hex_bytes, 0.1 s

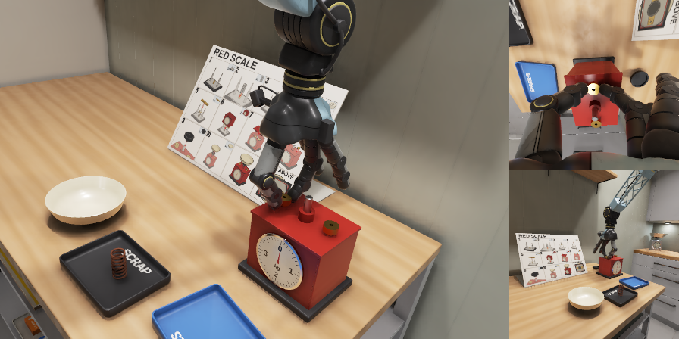R 86 360 574, -1 100 0, 78 1 63, 18, tips 0 -23 175, 30 111 168, 0 18 178, -30 112 167. Camera 514, 5 49 87, 100 -9 0

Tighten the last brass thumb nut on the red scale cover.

7F77FC7FF806805A3CFA48008008008007DE8148008008008007E3816
